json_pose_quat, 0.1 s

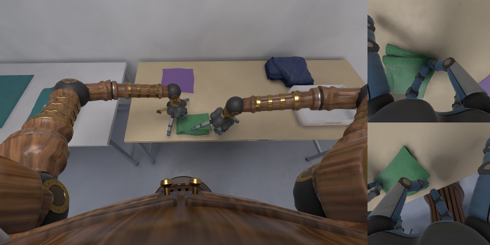R 499 -207 886, 14 12 -98, -97 -18 -16, 19, tips 0 -19 179, 146 0 158, 0 19 179, -146 0 158. L 602 14 831, 3 -8 -100, 47 88 -5, 3, tips 0 10 177, 144 0 159, 0 -13 177, -144 0 160. Base. Camera 102 -4 1704, 47 -1 -89, -3 -100 0
{"right": {"position": [0.499, -0.207, 0.886], "rotation": [0.089, -0.768, 0.634, -0.016], "gripper": 0.019, "thumb": [0.000, -0.019, 0.179], "index": [0.146, 0.000, 0.158], "middle": [0.000, 0.019, 0.179], "ring": [-0.146, 0.000, 0.158]}, "left": {"position": [0.602, 0.014, 0.831], "rotation": [0.026, 0.242, 0.969, -0.033], "gripper": 0.003, "thumb": [0.000, 0.010, 0.177], "index": [0.144, 0.000, 0.159], "middle": [0.000, -0.013, 0.177], "ring": [-0.144, 0.000, 0.160]}, "base": [0.000, 0.000, 0.000]}

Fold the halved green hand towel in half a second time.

{"right": {"position": [0.493, -0.211, 0.887], "rotation": [0.083, -0.752, 0.654, -0.017], "gripper": 0.020, "thumb": [0.000, -0.020, 0.179], "index": [0.145, 0.000, 0.157], "ring": [-0.145, 0.000, 0.158]}, "left": {"position": [0.601, 0.016, 0.845], "rotation": [0.025, 0.254, 0.966, -0.033], "gripper": 0.014, "thumb": [0.000, 0.017, 0.178], "index": [0.146, 0.000, 0.157], "middle": [0.000, -0.018, 0.178], "ring": [-0.145, 0.000, 0.159]}}
